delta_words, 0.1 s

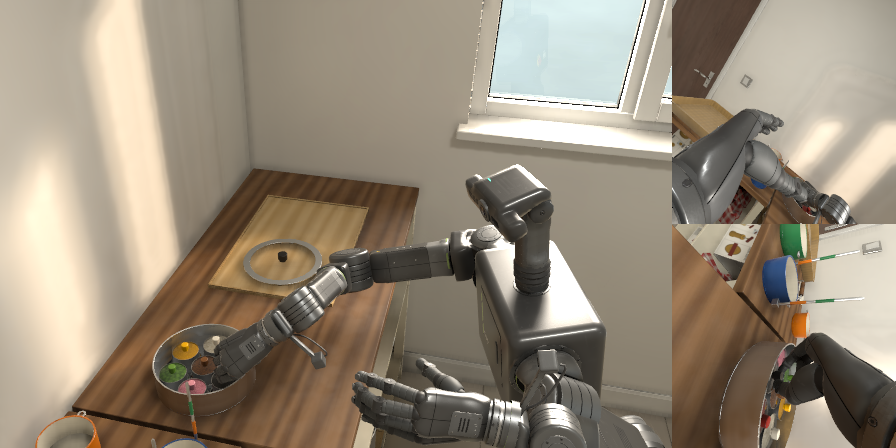R -220 941 923, -53 75 39, -60 -1 -80, 3, tips 15 33 124, 16 59 125, 6 45 63, -10 43 56, -22 42 50. L 84 640 628, -62 14 77, 77 29 57, 96, tips 15 12 123, 21 -106 124, 4 -106 125, -13 -107 122, -28 -104 102. Base. Camera 1858, 0 53 85, 100 -1 0

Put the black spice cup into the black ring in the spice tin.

R down 7 close 3t501511497i502489496m500500500r500500500l501500500 L right 0 B500500500
